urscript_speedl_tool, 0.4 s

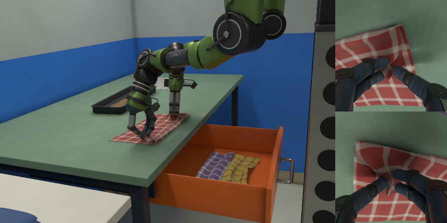R 8 374 1250, -10 98 -15, -6 -15 -99, 7, tips 0 -13 144, 12 11 145, -12 12 146. L -103 374 1033, 3 98 17, -71 14 -69, 8, tips 0 11 144, 12 -12 146, -12 -17 145. Base. Camera 1204, -1 28 96, 100 5 0

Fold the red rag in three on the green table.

speedl(in_tool([0.001, -0.002, -0.001, 0.00, 0.00, 0.00]), a=5) # right
rq_move(186) # right
set_thumb([0.000, -0.005, 0.000]) # right
set_index([0.000, 0.004, -0.001]) # right
set_middle([0.000, 0.002, -0.001]) # right
speedl(in_tool([0.000, 0.000, 0.000, 0.00, 0.00, 0.00]), a=5) # left
rq_move(185) # left
set_thumb([0.000, 0.007, -0.002]) # left
set_index([0.000, -0.006, -0.001]) # left
set_middle([0.000, -0.004, 0.000]) # left
set_base([0.000, 0.000, 0.000])
